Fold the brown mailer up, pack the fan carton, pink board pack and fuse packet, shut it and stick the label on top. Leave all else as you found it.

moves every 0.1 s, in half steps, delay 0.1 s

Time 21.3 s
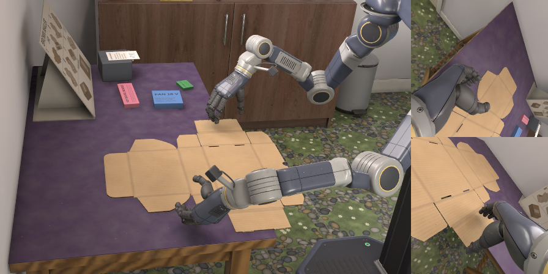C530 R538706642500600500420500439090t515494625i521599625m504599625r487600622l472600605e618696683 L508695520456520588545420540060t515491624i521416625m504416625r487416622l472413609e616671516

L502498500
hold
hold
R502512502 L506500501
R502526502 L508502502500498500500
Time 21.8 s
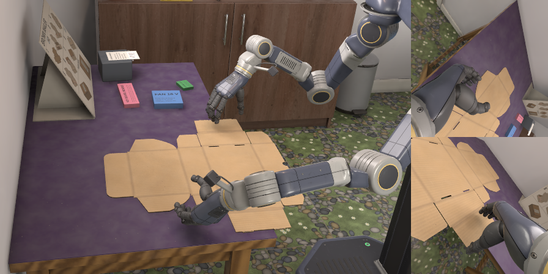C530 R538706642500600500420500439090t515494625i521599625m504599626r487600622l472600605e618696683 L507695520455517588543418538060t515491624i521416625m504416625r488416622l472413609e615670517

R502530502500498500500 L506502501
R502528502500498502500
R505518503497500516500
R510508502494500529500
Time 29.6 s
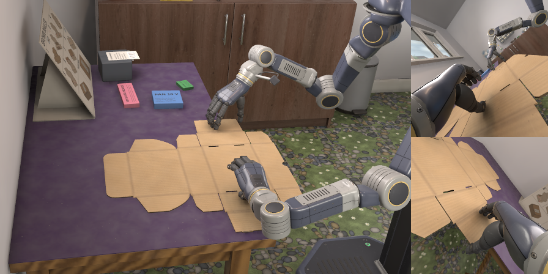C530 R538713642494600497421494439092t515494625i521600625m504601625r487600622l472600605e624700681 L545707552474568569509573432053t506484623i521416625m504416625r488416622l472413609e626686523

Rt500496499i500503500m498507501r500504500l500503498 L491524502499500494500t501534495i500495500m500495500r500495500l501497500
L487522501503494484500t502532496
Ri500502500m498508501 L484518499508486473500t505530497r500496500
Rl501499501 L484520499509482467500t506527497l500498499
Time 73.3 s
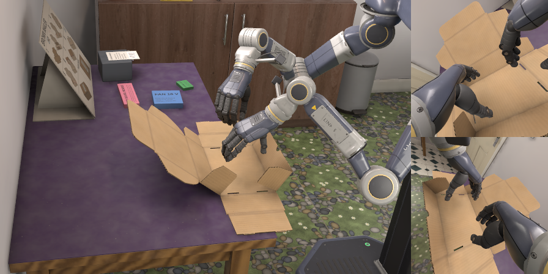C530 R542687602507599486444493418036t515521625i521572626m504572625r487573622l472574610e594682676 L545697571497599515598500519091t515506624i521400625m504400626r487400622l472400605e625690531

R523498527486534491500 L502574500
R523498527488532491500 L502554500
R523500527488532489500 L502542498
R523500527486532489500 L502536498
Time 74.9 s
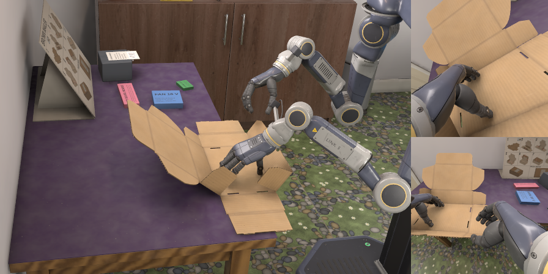C530 R559692625494581441400499509036t515521625i521572626m504572625r487573622l472574610e639706666 L544712571493599514598504519091t515507624i521400625m504402625r487400622l472400605e635697534

R499554522487534501500 Lm498494502
R492548517489532502500 Lt499498501m499493502
R478536506494520501500
R459518491496502499500
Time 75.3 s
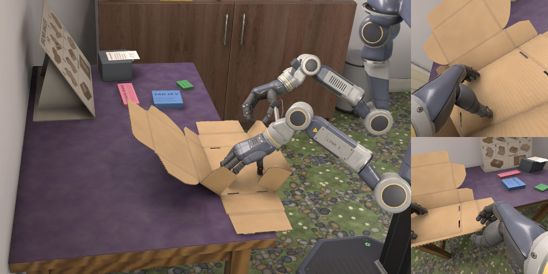C530 R559702629479575437405500532036t515521625i521572626m504572625r487573622l472574610e660706650 L545712571493599514598504519090t515506625i521400625m504402626r487400622l472400605e636697534

R446504476500486500500 Lt499499500m498493501
R440496463504478499500 Lt500499500i500501500m499498500
R445494452508476500500t500501499 Lt500494501i500504501m500501500
R455496442511474498500e412490561 Lt500489502i500506501m500502500
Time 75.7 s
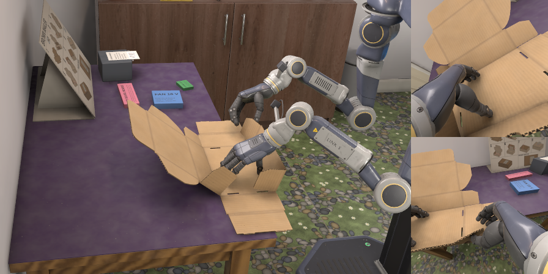C530 R548702624486576436402500522037t514520625i521572626m504572625r487573622l472574610e648707660 L545712571493599514598504519090t515506625i521401626m504402625r487400622l472400605e636697534

R471500433511474498500e423484547 Lt500491502i500503501m500501501
R486504430510474500500e436484532 Lt500493501m500500501
R502510431510474500500t503501500 Lt500495501i500498500
R515514438510476500500 Lt500496500i500498499
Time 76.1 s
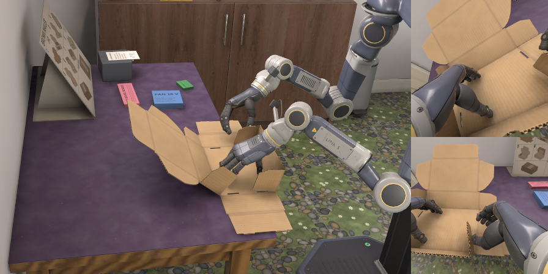C530 R543703610499581441400500501036t513522624i521572626m504572625r487573622l472574610e630704670 L544712571494599514598503519088t515507625i521405627m505402624r487400622l472400605e635697534

R525518448510478500500 Lt500497500i500498499m499499501
R533522458508480502500t502499501 Lm499499502
R532520472504486501500 Li500498500
R521512486 Lt499497501
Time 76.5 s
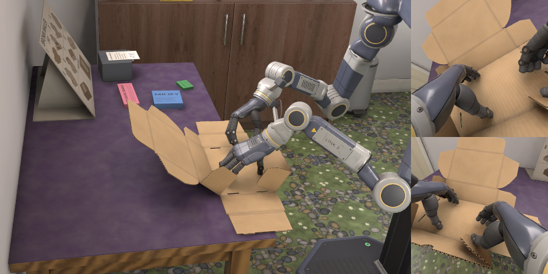C530 R550707600508584447401500485035t516523624i521572626m504572625r487573622l472574610e627703670 L544712571494599515598503519090t516508624i521402626m505402624r487400622l472400605e635697534

R495498505500502500500t500498500
R462480527496510499500t499498500
R442470545492514498500
R437470558488514498500 Lm499498502
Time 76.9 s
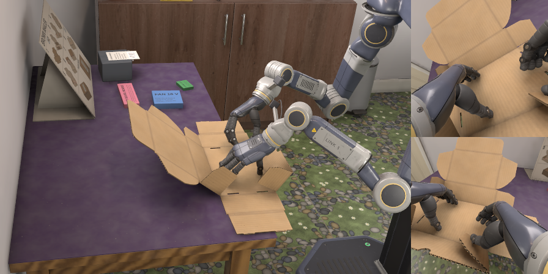C530 R546705603506583445401500489036t516521624i521572626m504572625r487573622l472574610e627703670 L544712571494599515598503519091t516507624i521401626m505402624r487400622l472400605e635697534

R439480569488512499500t499500500 Lt499498501
R439490575490510500500
R439500577492506500500e482486529
R439508577494502501500
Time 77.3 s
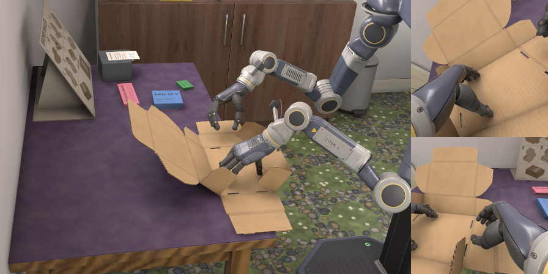C530 R533701617502579438400500497036t515521624i521572626m504572625r487573622l472574610e622701674 L544712571494599514598503519090t516507625i521401626m505402624r487400622l472400605e635697534

R435516568496500499500 Lt499496501m499498502
R430520551498498500500 Li500501500m499499502
R425522527498498502500 Lt500495501
R426522501500498500500
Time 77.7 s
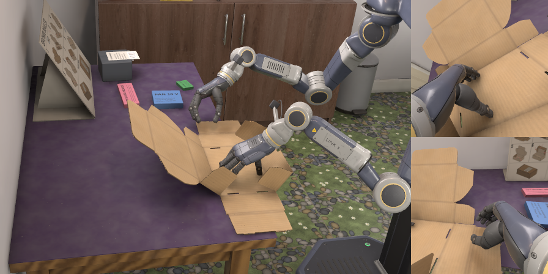C530 R518704631503577436400500496036t515521624i521572626m504572625r487573622l472574610e615696680 L544712571494599514598504519090t515507625i521402626m505402624r487400622l472400605e635697534

R439520477500498500500
R462512457500496500500 Lt500496501
R487506444
R504500433502496502500 Lt500497501i500499500
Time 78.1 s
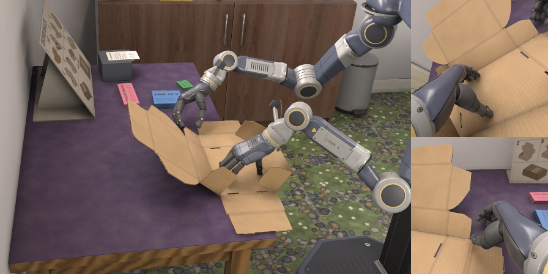C530 R507708625505576435400500493036t515521624i521572626m504572625r487573622l472574610e604690679 L544712571494599514598503519090t515507625i521402626m505402624r487400622l472400605e635697534

R525494448502494502500 Lm499498501
R545482481500490500500e519510508
R555476499500486500500e523510517
R560476496504484501500 Lm499498502
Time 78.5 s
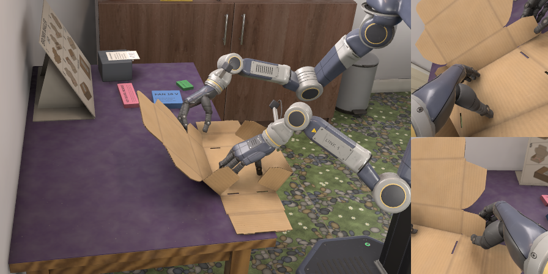C530 R514705618508577436401500487037t515521624i521573626m504572625r487573622l472574610e605691677 L544712571494599515598503519090t516507625i521401626m505403623r487400622l472400605e635697534

R557480479508486502500
R551486462512488501500
R544492448514496501500i500498499
R534500438514504503500i500498499 Lt500496501i500501500
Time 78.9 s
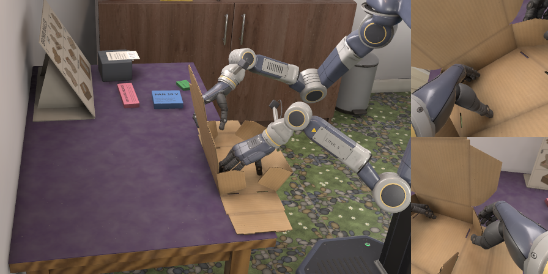C530 R525701613512581443402500478037t515521624i521573626m504572625r487573622l472574610e609693678 L544712571494599514598503519090t515507625i521401626m505402624r487400622l472400605e635697534

R525510430514508501500i501497500
R510516433514514501500i501498500
R496520440514516503500
R484526448512516502500
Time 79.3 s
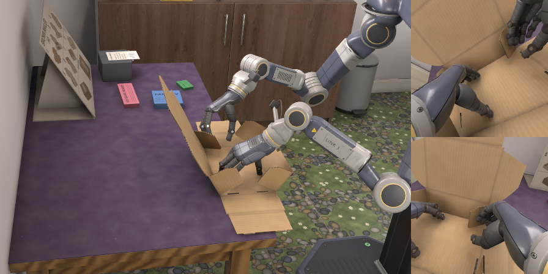C530 R529704600506587451401500487035t515521624i521570625m504572625r487573622l472574610e608694673 L544712571494599515598503519089t516507625i521402626m505402624r487400622l472400605e635697534

R481524463508514502500i501501501 Lt499497500
R488518481
R495510493i500501500m500501500 Li500499500
Lt499497501
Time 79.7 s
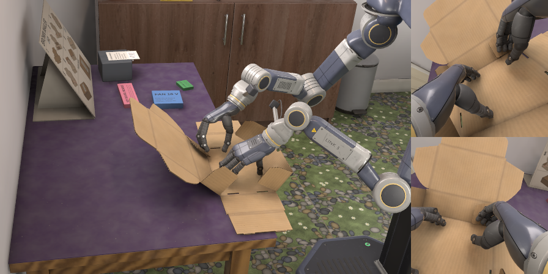C530 R526708594502589455400499495036t515521624i522572626m504572625r487573622l472574610e605693668 L544712571494599515598503519090t516508624i521402626m505402624r487400622l472400605e635697534

hold
hold
Lt499498500
hold
